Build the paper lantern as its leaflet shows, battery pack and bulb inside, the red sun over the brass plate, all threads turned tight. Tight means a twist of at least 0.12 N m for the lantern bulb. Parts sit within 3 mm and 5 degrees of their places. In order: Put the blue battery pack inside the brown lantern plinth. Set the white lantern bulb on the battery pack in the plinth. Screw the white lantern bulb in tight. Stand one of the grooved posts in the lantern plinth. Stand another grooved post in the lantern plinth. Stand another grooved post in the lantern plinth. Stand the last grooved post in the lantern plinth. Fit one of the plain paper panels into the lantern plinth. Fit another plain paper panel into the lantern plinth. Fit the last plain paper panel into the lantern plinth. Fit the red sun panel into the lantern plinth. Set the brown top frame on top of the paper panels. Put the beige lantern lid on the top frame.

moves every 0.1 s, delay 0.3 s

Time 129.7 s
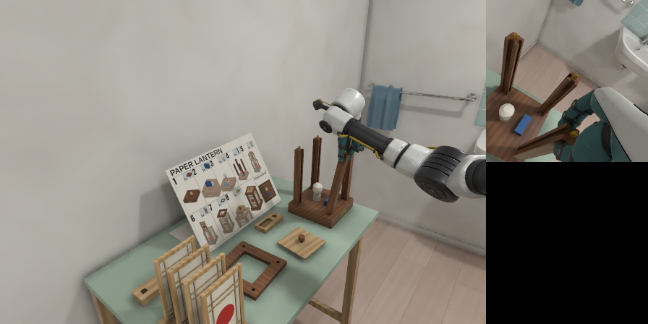C525 R575615494487599499566510575018t515529624i523562625m506562626r490543556l478541551e603585406

R494498498501500497500
R494499497501500497500
R494498497500500497500
R494499497500500497500
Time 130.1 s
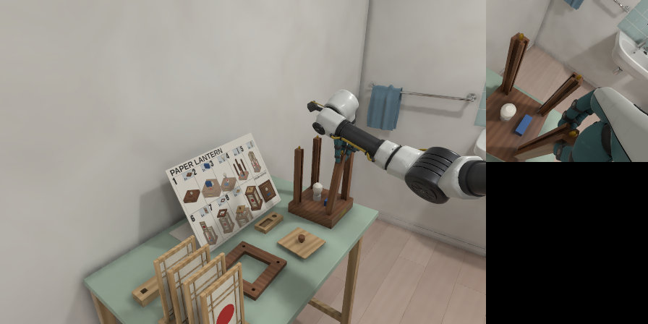C525 R573615494491600499566507575018t515529624i523562625m506562626r490543556l478541551e597585405

R495499498500500497500
R494500497501500497500
R494500497501500497500
R494500497
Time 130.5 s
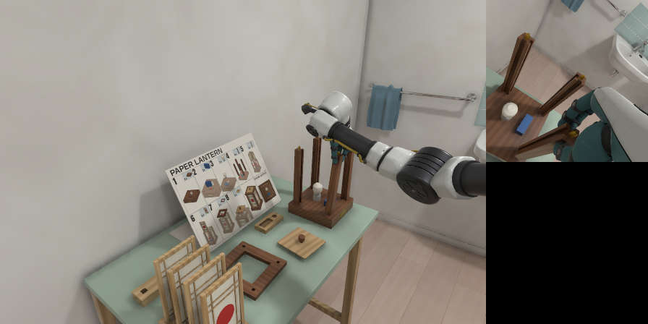C525 R570615494495600499566504575018t515529624i523562625m506562626r490543556l478541551e592585404

R495501497500500498500
R496502497500500498500
R498502498
R500502498
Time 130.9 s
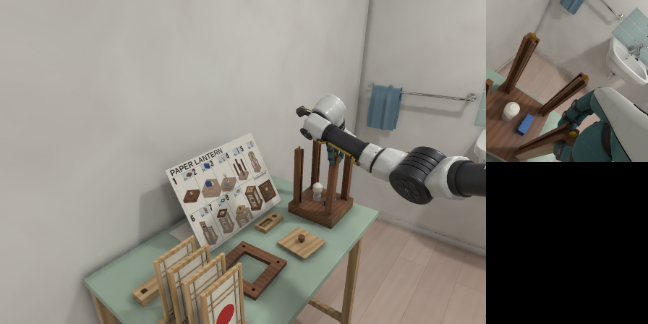C525 R568616494498600500566501575018t515529624i523562625m506562626r490543556l478541551e587584403

R501502498
R502502497
R502503497
R501498498
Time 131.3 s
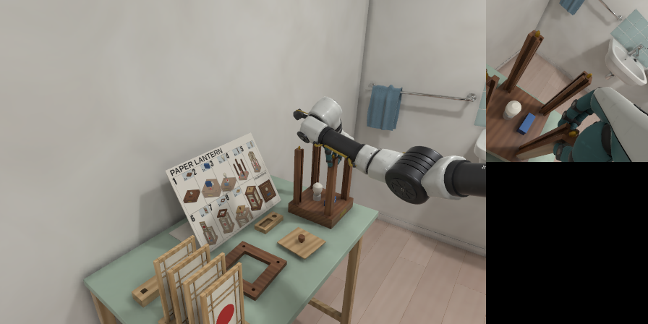C525 R567618494500600500566500575018t515529624i523562625m506562626r490543556l478541551e585583402

hold
hold
hold
hold
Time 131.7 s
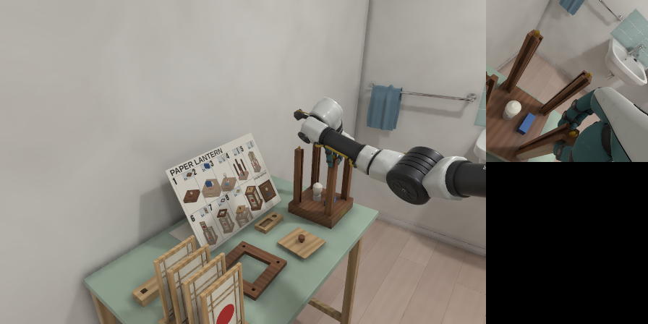C525 R567618493500600500566500575018t515529624i523562625m506562626r490543556l478541551e585584402

hold
Rt502525491i499487496m499488495
Rt501512497i500494498m500494498
Rt500499500i500501500m500501500
Rt500497500i499503500m500503500
Rt500496500i499505500m500505500
Rt500492500i500510500m500511500r500498502l500499502
Ri501508500m500508500r500499504l500498505
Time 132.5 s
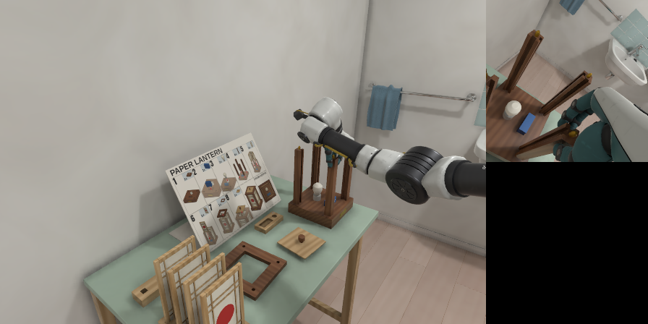C525 R567618494500600500566500575020t515528624i523563626m506563626r490543556l478541551e585583402

Rt500496500r500497505l500499504
Rr500499506
Rt500501500l501500502
Rr500501503
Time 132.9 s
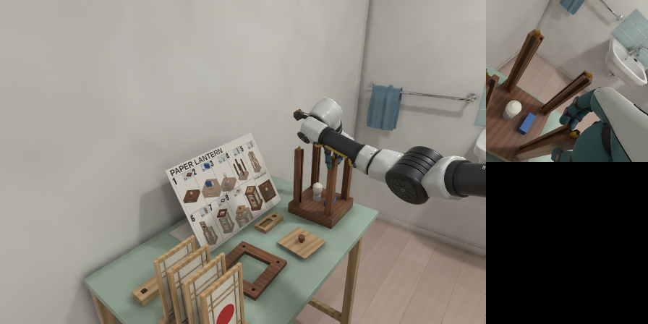C525 R567618494500600500566500575036t515521624i523572626m506572626r490541558l478540553e585583402

Rr500500502l500500502
Rr500500502l500500502
hold
hold
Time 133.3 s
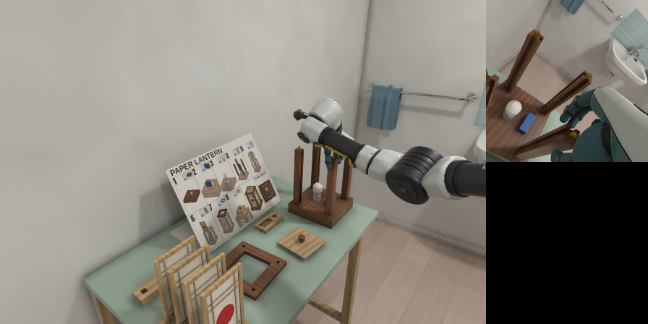C525 R567618494500600500566500575038t515520624i523573626m506573626r490541564l479540557e585584402

R501496498l500500501
R501492498
R501486497
R501479497t500502500i500497500m500497500l501499501
R499471496500499500500t500505500i500494500m500494500
R496465493500498500500
